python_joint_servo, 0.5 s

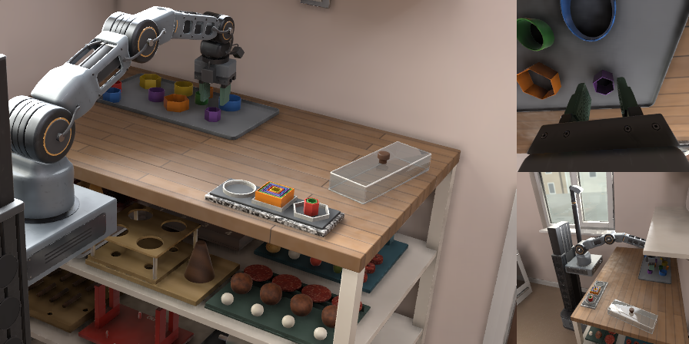R joints 2 60 43 1 72 -8, 698 -16 64, 7 1 -100, 11 -99 0, 44. Torso joints 469. Base. Camera -1087 -1094 827, 80 42 -42, 49 -87 7
arm.servo_j([0.028, 1.053, 0.759, 0.011, 1.260, -0.145])
arm.gripper.move(0.044)
torso.move(0.469)
base.move(0.000, 0.000, 0.000)

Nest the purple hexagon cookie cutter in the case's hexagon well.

arm.servo_j([0.027, 1.084, 0.789, 0.007, 1.204, -0.121])
arm.gripper.move(0.039)
